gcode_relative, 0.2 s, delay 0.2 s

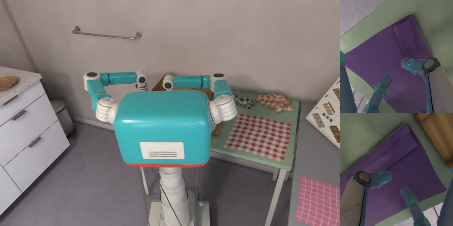R 393 15 71, 0 0 -100, -97 23 -1, 22, tips 0 -18 123, 96 0 108, 0 18 123, -96 0 108. L 452 193 75, 0 0 -100, 99 -12 0, 23, tips 0 18 123, 96 0 109, 0 -18 123, -93 0 111. Base. Camera -897 -175 1095, 77 12 -62, 9 -99 -9

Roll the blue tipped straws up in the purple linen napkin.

T1 G91 G1 X-18.8 Y8.2 Z-2.8 A-0.4 B0.4 C0.5 S6.3
T1 M100 (thumb) 0.0 0.3 0.9
T1 M100 (index) 0.5 0.0 -0.9
T1 M100 (middle) 0.0 1.3 1.6
T1 M100 (ring) -0.3 0.0 -1.1
T2 G91 G1 X-19.8 Y5.0 Z-2.3 A0.0 B0.0 C0.0 S0.0
T2 M100 (thumb) 0.0 -18.2 -11.8
T2 M100 (index) -2.6 0.0 3.6
T2 M100 (middle) 0.0 26.4 -17.5
T2 M100 (ring) 2.4 0.0 3.2
